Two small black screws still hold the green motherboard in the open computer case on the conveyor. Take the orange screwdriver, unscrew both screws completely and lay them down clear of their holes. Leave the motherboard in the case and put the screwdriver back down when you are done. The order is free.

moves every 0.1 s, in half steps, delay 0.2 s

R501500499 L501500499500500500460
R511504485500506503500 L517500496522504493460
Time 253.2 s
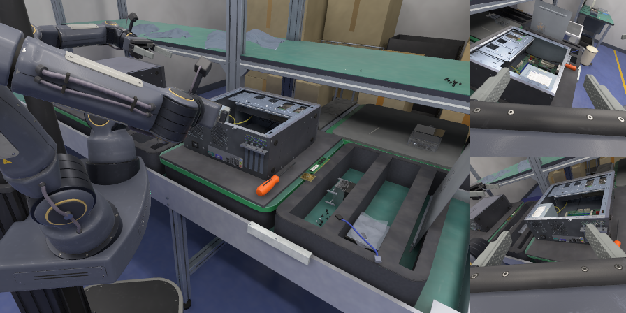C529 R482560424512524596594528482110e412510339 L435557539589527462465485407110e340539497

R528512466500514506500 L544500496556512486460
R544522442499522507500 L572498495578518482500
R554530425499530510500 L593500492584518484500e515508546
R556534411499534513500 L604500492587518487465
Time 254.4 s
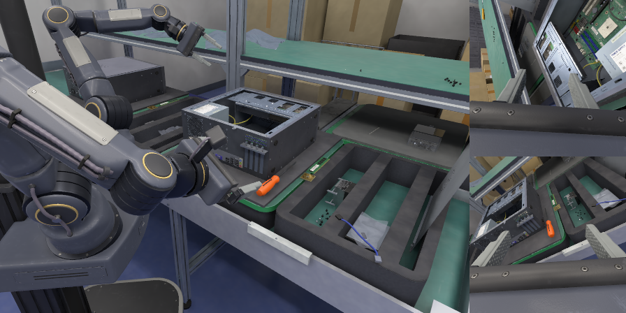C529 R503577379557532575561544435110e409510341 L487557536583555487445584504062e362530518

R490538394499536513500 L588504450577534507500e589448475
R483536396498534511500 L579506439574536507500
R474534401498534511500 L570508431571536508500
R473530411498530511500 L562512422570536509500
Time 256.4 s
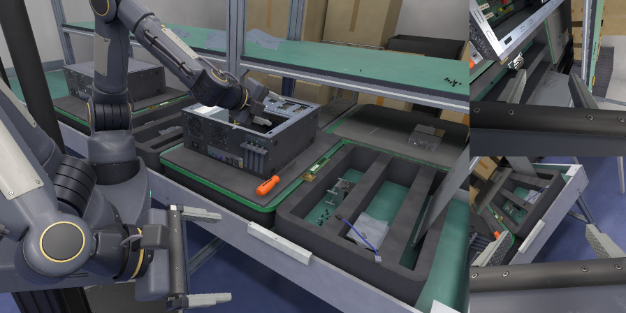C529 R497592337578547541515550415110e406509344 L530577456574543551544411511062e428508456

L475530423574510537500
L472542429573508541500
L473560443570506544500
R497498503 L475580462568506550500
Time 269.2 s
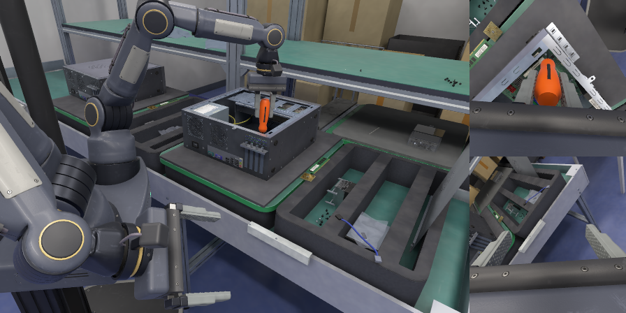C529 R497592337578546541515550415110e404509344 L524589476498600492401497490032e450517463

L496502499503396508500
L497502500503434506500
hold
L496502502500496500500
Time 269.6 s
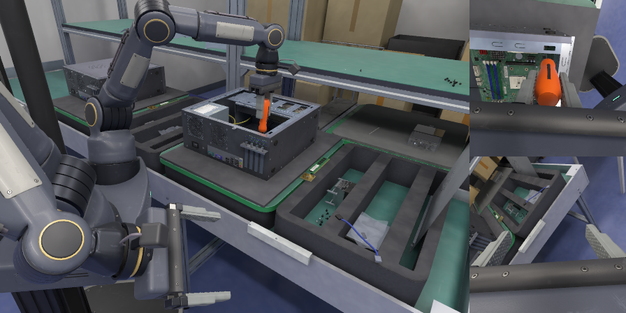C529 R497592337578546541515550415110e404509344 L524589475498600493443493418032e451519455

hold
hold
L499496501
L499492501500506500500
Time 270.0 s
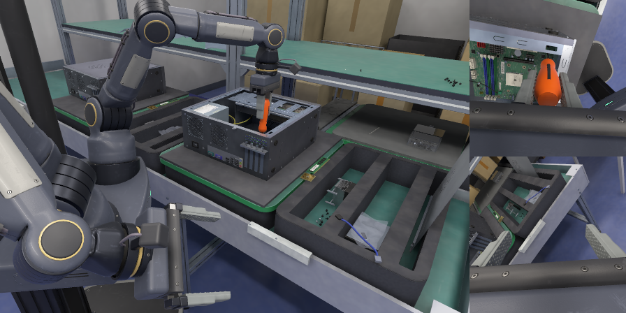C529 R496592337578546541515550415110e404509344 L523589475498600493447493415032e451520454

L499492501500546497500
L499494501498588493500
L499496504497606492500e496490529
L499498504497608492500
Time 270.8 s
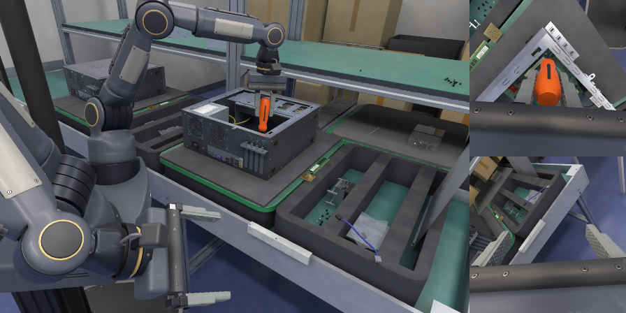C529 R496592337578546541515550415110e404509344 L524588475498600493400498504032e450517462

L499498501498612490500
L499498499498612490500
L499498499498610493500e500500521
L499498499498612493500
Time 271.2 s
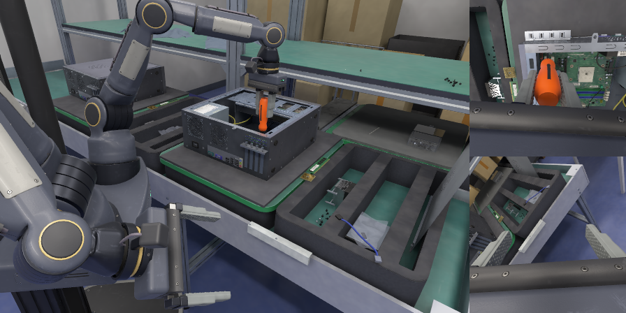C529 R496592337578546541515550415110e404509344 L524588475498600493435504576032e449516470

L499498499497612492500
L497498500497610492500
L497498500497610492500
L496498499500610492500
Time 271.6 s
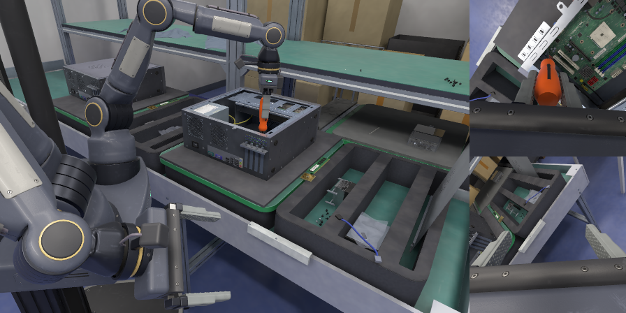C529 R497592337578546541515550415110e404509344 L525588475498600493513508599032e449516475

L496498499500610492500
L496498499497610492500e500502518
L496498502497610492500
L496498502497608492500
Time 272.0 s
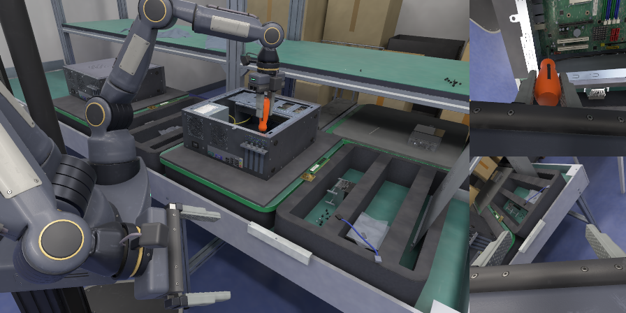C529 R496592337578546541515550415110e404509344 L524588474498600493582506557032e448516481

L496498502497612492500
L496498502498608490500
L496498502498612490500
L496498502498602493500
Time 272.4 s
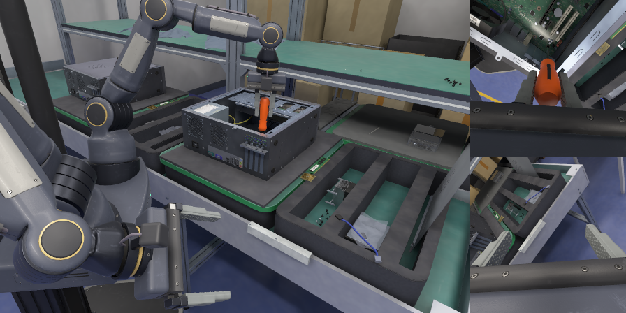C529 R497592337578546541515550415110e404509344 L524588475498600493598501478032e448516486

L497498503498564496500
hold
hold
L497500500500500500500
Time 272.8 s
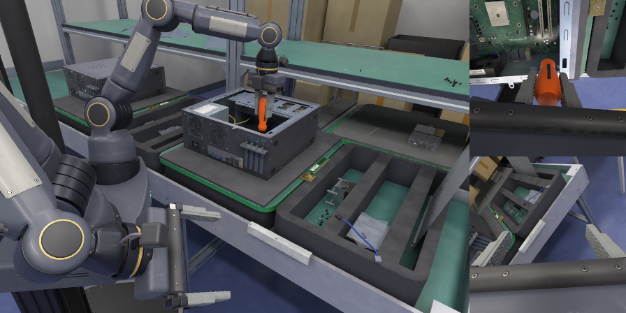C529 R497592337578546541515550415110e404509344 L523588475498600493570497428032e448517491

hold
L499506499
L497510497500494500500
L497506497500454503500
L499504499502412507500e500494476
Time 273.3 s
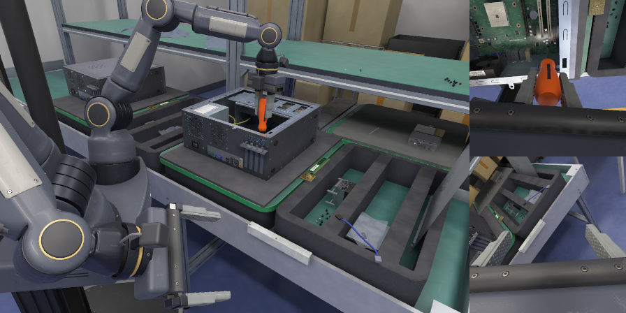C529 R496592337578546541515550415110e404509344 L523589475498600493569496427032e448517491

L500504497503392508500
L500504497503388508500
L500504500502388507500
L499504501502386507500
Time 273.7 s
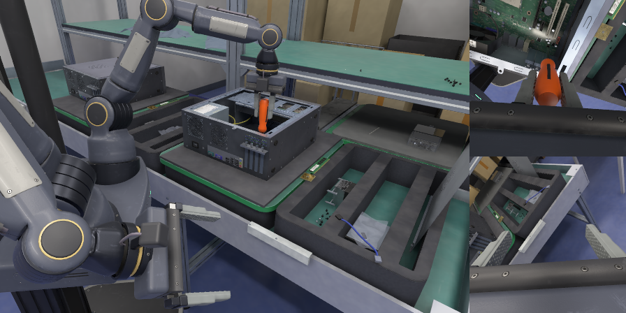C529 R496592337578546541515550415110e404509344 L524589474498600493593499462032e448516487

L499504501502390507500
L499504501502388507500
L500504503503388508500e503500467
L500504503503388508500
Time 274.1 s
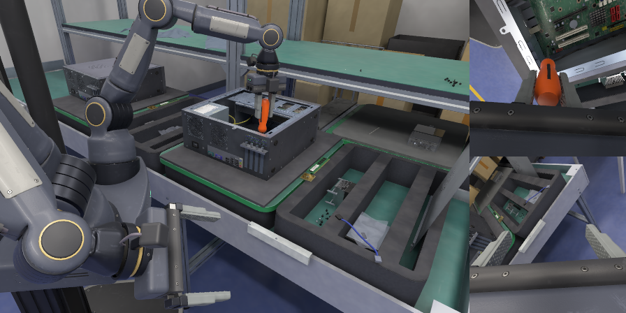C529 R496592337578546541515550415110e404509344 L524589474498600493586505552032e448516482

L499504501503388508500
L497504503502388507500
L497504503502390507500
L497504503503388508500
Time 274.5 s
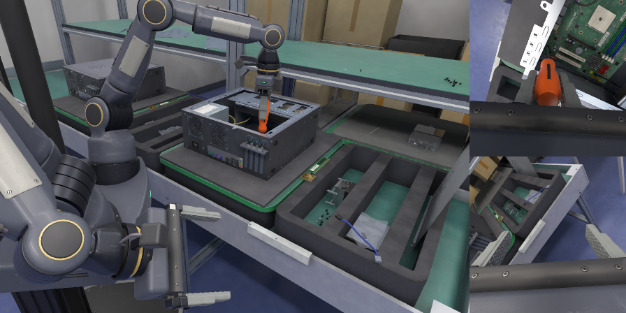C529 R496592337578546541515550415110e404509344 L524589475498600493519507598032e449516476

L497504503503386508500e505504461
L497504503503388508500
L496504502503390508500
L496504502503388508500
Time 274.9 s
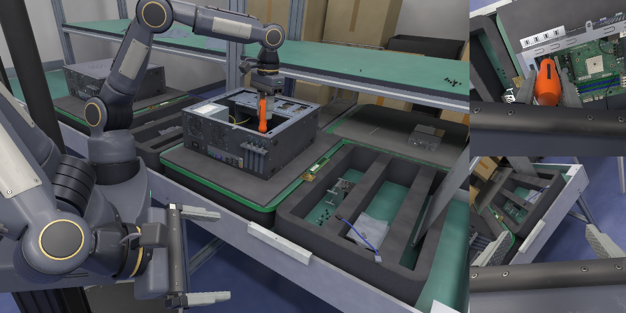C529 R496592337578546541515550415110e404509344 L524589475498600493441505580032e449516470

L496504502503386508500
L494504500503388508500
L494504500502390507500e506510460
L494504500502390507500
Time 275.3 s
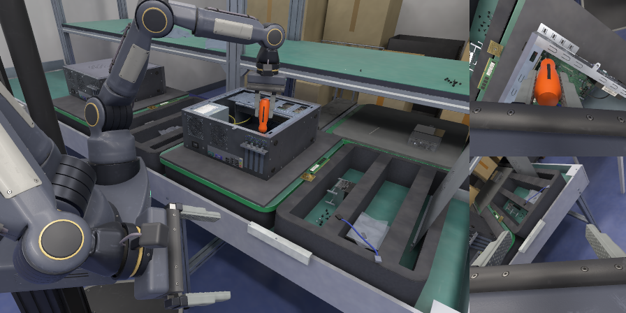C529 R496592337578546541515550415110e404509344 L524589475498600493401499510032e450517464

L496504499503390508500
L496504499502386510500
L496504499502384510500
L496504499502396507500
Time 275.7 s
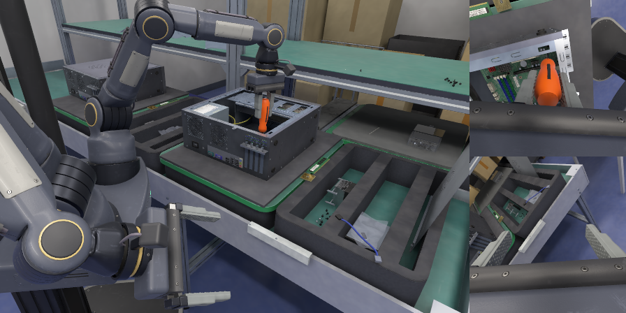C529 R496592337578546541515550415110e404509344 L524589475498600493424494435032e451519456

L496504499502434504500
L497504500500476503500
hold
L497504500500498500500
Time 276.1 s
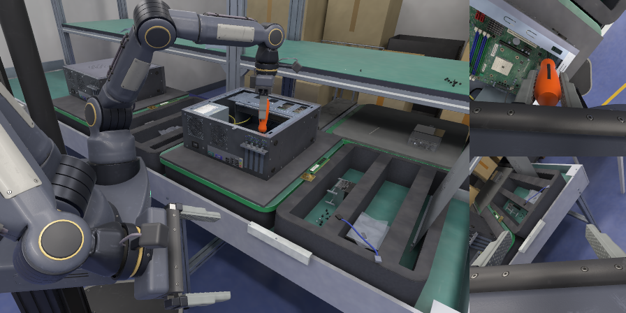C529 R496592337578546541515550415110e404509344 L523589475498600493484493402032e452522450

hold
hold
L496498502
L497494503500508500500
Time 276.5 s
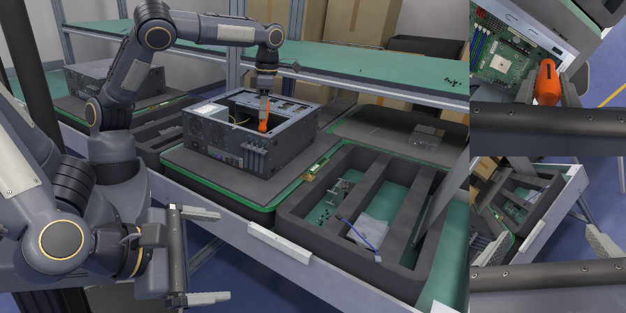C529 R496592337578546541515550415110e404509344 L523589475498600493486493401032e452522450

L497492503498546496500e499494510
L497494503497586494500
L497498503498604493500
L500498503497608492500
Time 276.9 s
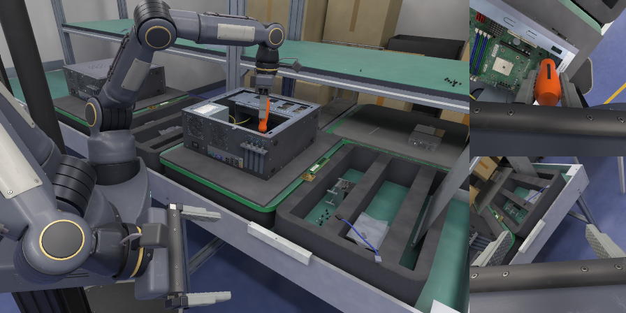C529 R497592337578547541515550415110e404509344 L523588475498600493472493404032e452521451

L500498503497610492500
L500498503497610492500
L500498500497608492500
L500498503498610490500e496494529
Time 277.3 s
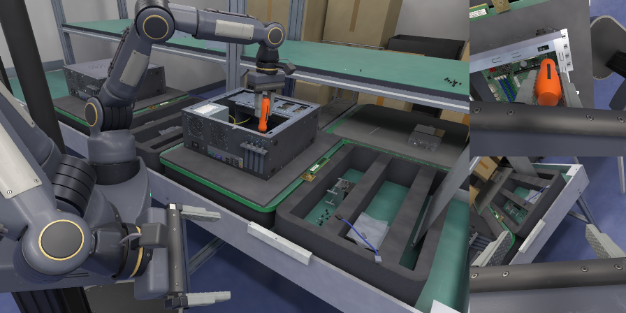C529 R496592337578546541515550415110e404509344 L524588475498600493417494445032e450518459

L499498501497610492500
L499498501497612492500
L500498500497612492500
L499498499498608493500
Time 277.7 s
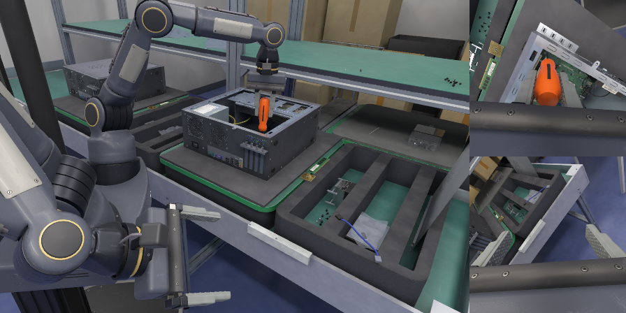C529 R496592337578546541515550415110e404510344 L524588475498600493405500532032e449516465

L499498499500606492500
L499498499498610490500
L497498500497608492500e500498521
L497498500498608493500
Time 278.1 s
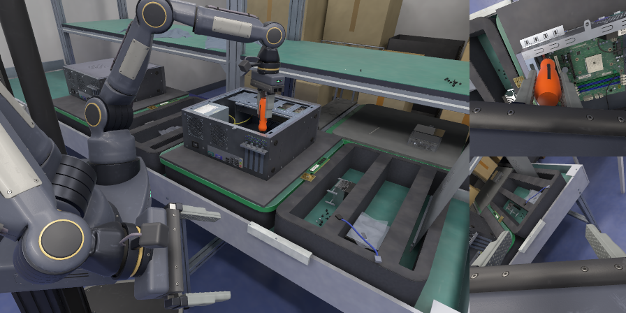C529 R497592337578546541515550415110e404510344 L524588475498600493460505592032e449516472

L497498500498610493500
L496498499497612492500
L496498499497610492500
L496498499497608492500
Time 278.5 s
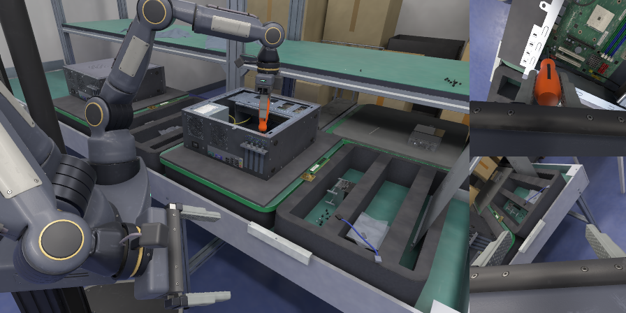C529 R497592337578546541515550415110e404509344 L524588475498600493540507591032e448515478

L497498500498608493500
L496498502498608493500
L496498502497610492500e498502517
L496498502497608492500
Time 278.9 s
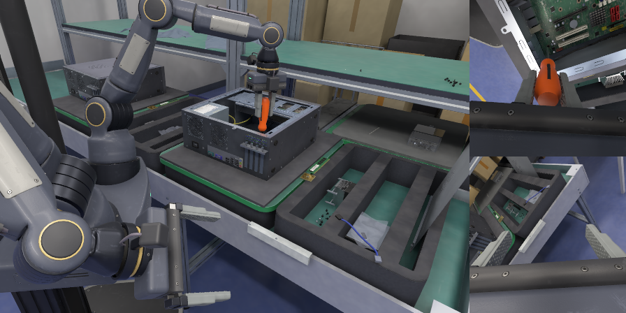C529 R496592337578546541515550415110e404509344 L524588474497600493594505533032e448516483

L496498502498608490500
L496498502497602492500
L496498502497566494500
L499498501500524497500
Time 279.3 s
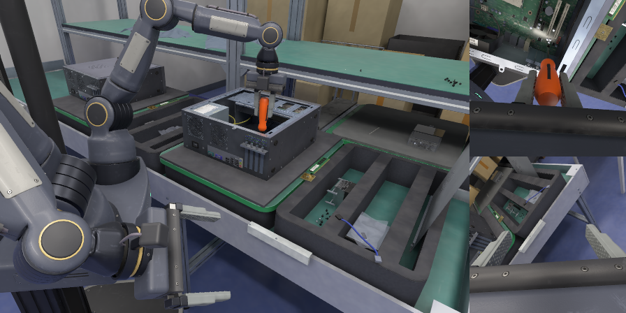C529 R497592337578546541515550415110e404509344 L523588474498600493589499454032e448516488

hold
hold
L497506500
L497512497499492501500
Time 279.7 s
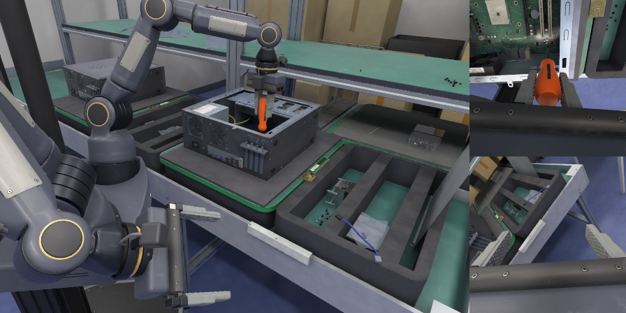C529 R496592337578546541515550415110e404509344 L523588475498600493571497430032e448517490

L497508497500454503500
L499504499502414507500
L499504499500392508500
L499504499500388508500
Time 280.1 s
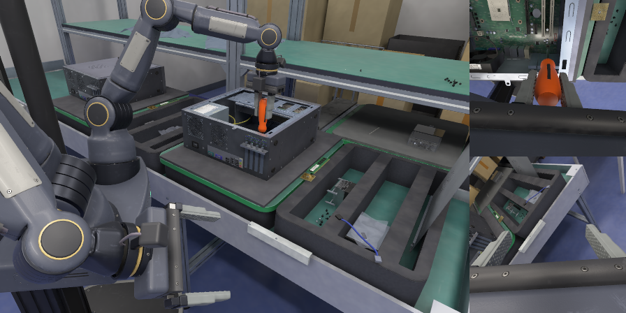C529 R496592337578546541515550415110e404509344 L523589474498600493580497441032e448517489

L499504499503388508500e501496469
L500504500503388508500
L500504500502390507500
L499504501502388507500
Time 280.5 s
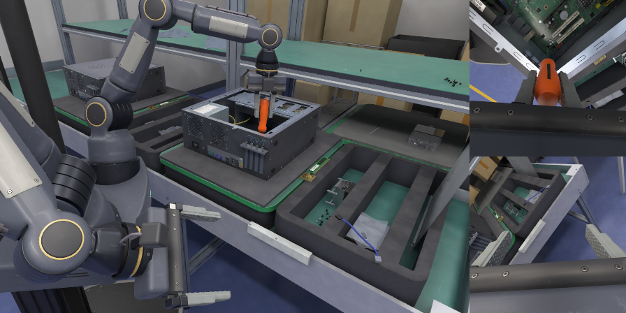C529 R496592337578546541515550415110e404509344 L524589474498600493598503518032e448516484

L499504501500388508500
L499504501502386510500
L499504501503388508500e504502466
L499504501503388508500
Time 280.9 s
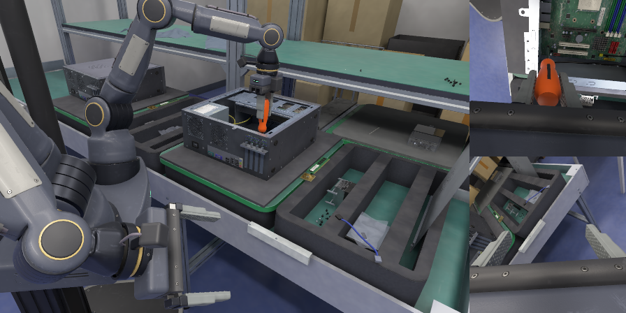C529 R496592337578546541515550415110e404509344 L524589474498600493553507584032e448515479

L497504503503386508500
L497504503502386507500
L496504502502386507500
L496504502503390508500
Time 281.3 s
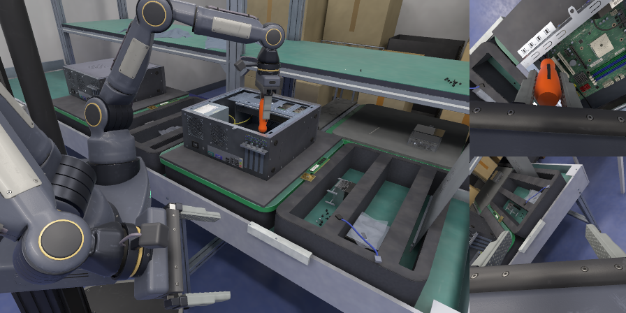C529 R496592337578546541515550415110e404510344 L524589475498600493474506596032e449516473

L496504502502388510500e505504461
L496504502500388508500
L494504500503388508500
L494504500503388508500
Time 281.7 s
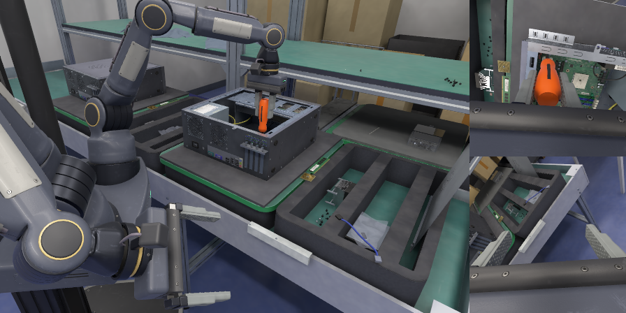C529 R496592337578546541515550415110e404509344 L524589475498600493411502546032e449516467

L494504500503388508500
L496504499502390510500e509516460
L496504499502386510500
L494504497503386508500
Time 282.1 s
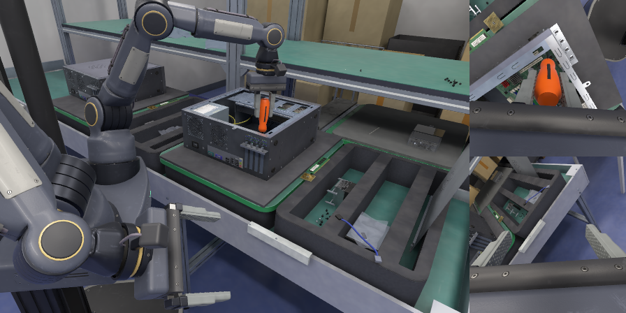C529 R496592337578546541515550415110e404509344 L524589475498600493406496466032e450517460

L494504497502390507500
L496504499502394507500
L497504500500434506500
L499506499500476503500
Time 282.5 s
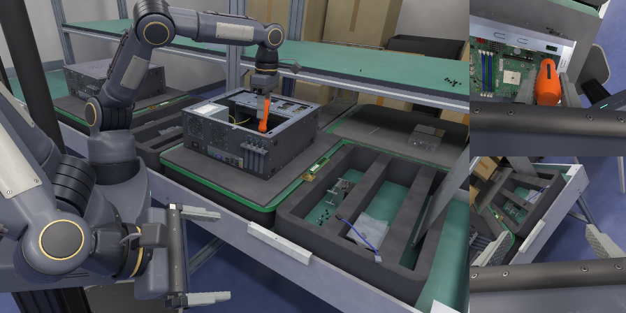C529 R496592337578546541515550415110e404509344 L523589475498600493462493408032e451520452

hold
hold
L496498502
L497494503499506499500
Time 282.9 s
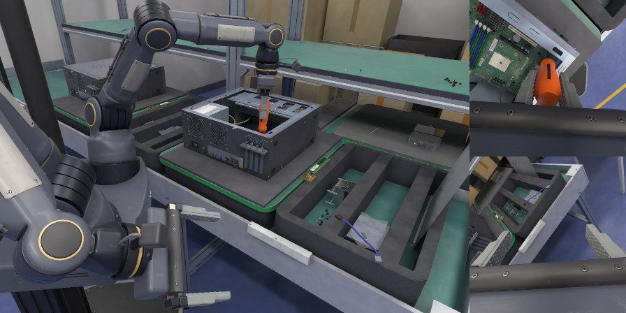C529 R496592337578546541515550415110e404509344 L523589475498600493490493401032e453522449

L497492503497544497500e498494511
L497494503497586494500
L497498503498606493500
L499498504498608490500
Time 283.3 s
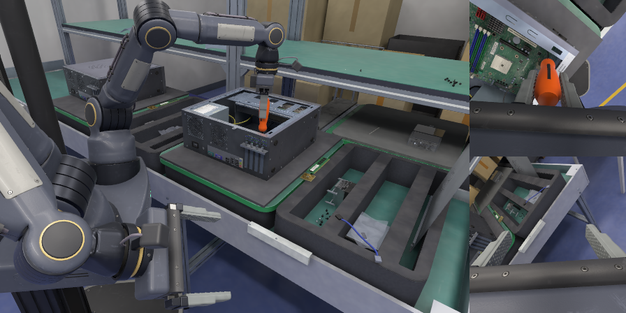C529 R497592337578547541515550415110e404509344 L523588475498600493477492403032e452521450

L500498503498612490500
L500498503497610492500
L500498503497612492500
L500498500497610492500e497494527
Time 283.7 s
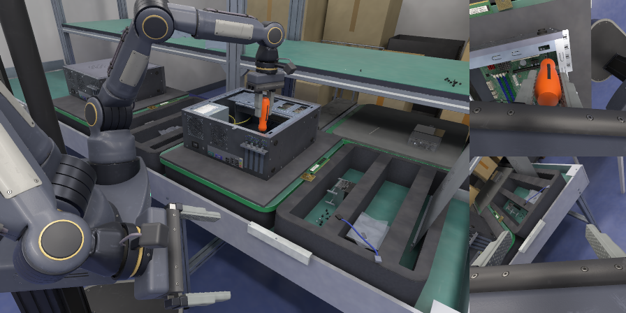C529 R497592337578546541515550415110e404509344 L523588475498600493419494441032e450518458

L499498499498610493500
L500498500498612493500
L500498500497610492500
L499498501497608492500
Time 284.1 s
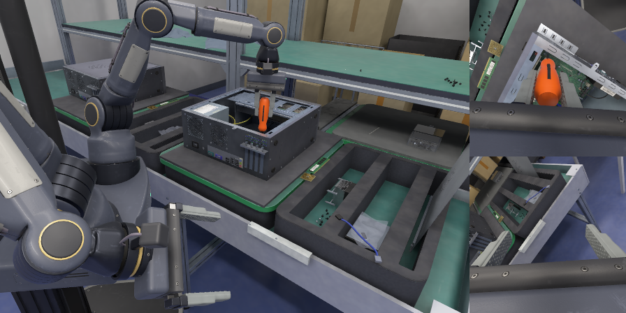C529 R496592337578546541515550415110e404509344 L524588475498600493402499520032e449516465

L497498500497612492500
L499498499497610492500
L499498499497608492500e500500521
L497498500498610490500
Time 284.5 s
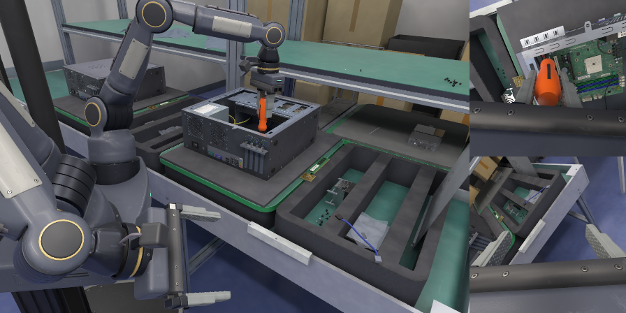C529 R496592337578546541515550415110e404509344 L524588475498600493458506591032e449515472

L497498500498610490500
L496498499498610493500
L496498499498610493500
L497498500497610492500
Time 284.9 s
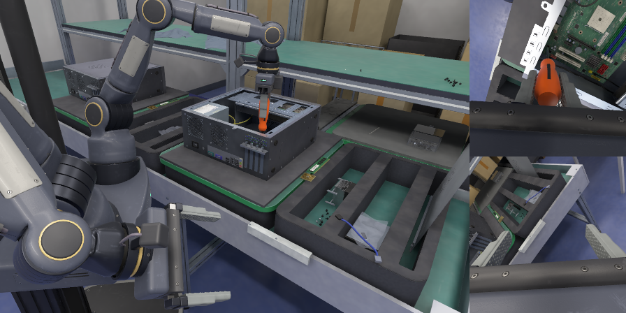C529 R497592337578546541515550415110e404509344 L524588475498600493528508596032e448515478

L496498502497610492500
L494498500497608492500
L496498499498610490500e499502516
L497498500498610490500
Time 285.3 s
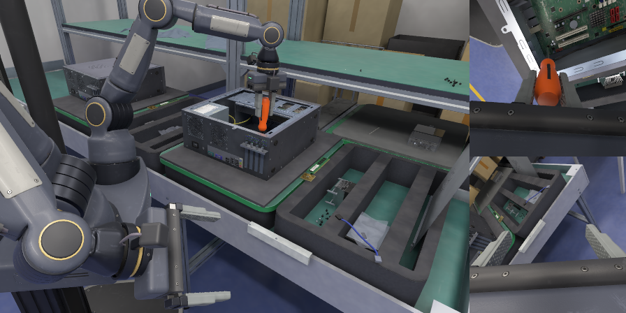C529 R496592337578546541515550415110e404509344 L524588474498600493594505534032e448516483

L496498502497610492500
L496498504498602493500
L497498503500564494500
L497500500500524497500
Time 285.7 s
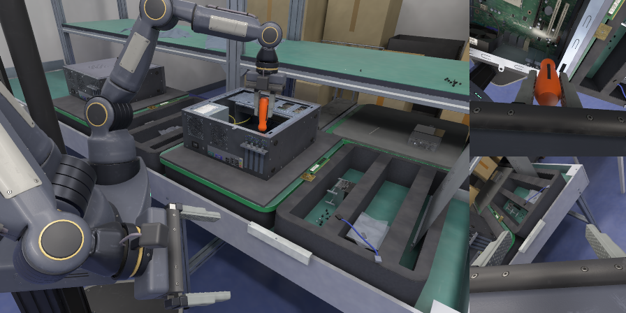C529 R496592337578546541515550415110e404509344 L523588474498600493589499454032e448516488

hold
hold
L497502500
L499508499499492501500
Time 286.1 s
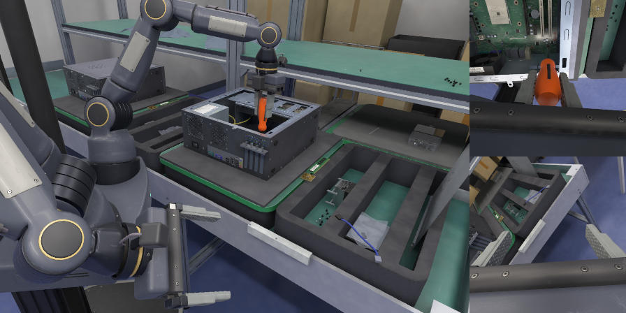C529 R496592337578546541515550415110e404509344 L523588474498600493572497430032e448517490

L499506499500454503500
L499502499502412507500
L499502499503394508500
L500502500503388508500e503496470
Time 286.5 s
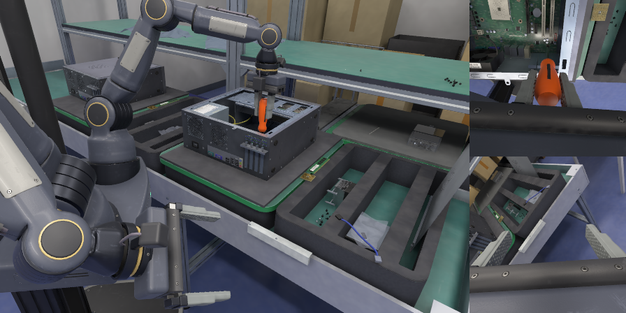C529 R496592337578546541515550415110e404509344 L523589474498600493576497436032e448517489

L500502500503388508500
L500502500503388508500
L499502501502390507500
L499504501502386507500
